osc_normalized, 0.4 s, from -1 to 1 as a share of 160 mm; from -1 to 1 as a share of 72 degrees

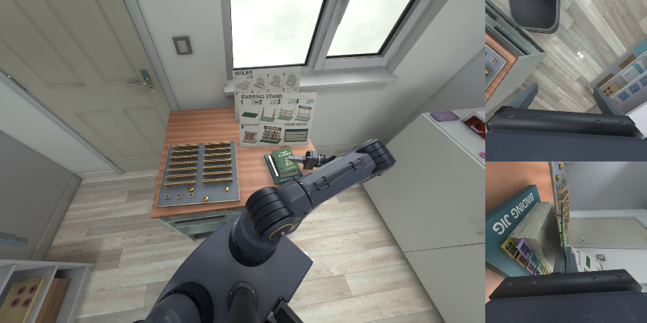R 176 -563 79, 84 53 -12, 7 11 99, 1. L 471 357 301, 0 0 -100, 0 100 0, 110. Base. Head -46 56. Camera 21 -53 756, 39 -40 -83, -72 -69 0

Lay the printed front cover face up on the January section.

[0.005, 0.005, -0.030, -0.058, 0.039, 0.000, 1.00, 0.000, 0.000, 0.000, 0.000, 0.000, 0.000, -1.00, 0.000, 0.000, 0.000, 0.000, 0.000]
